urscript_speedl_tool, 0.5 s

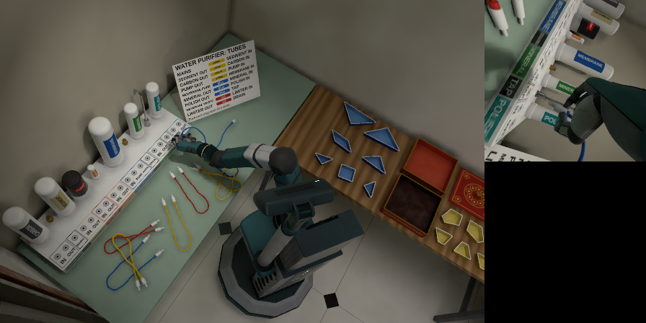R -110 1430 845, -32 31 89, -95 -14 -29, 2, tips 18 34 107, 18 57 109, 6 45 63. Base. Camera 1580, 10 89 45, 99 -11 0

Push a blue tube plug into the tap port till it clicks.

speedl(in_tool([0.060, 0.095, 0.157, 0.03, 0.00, -0.21]), a=5)
rq_move(255)
set_thumb([0.000, 0.000, 0.000])
set_index([0.000, 0.000, 0.000])
set_middle([0.000, 0.000, 0.000])
set_base([0.000, 0.000, 0.000])
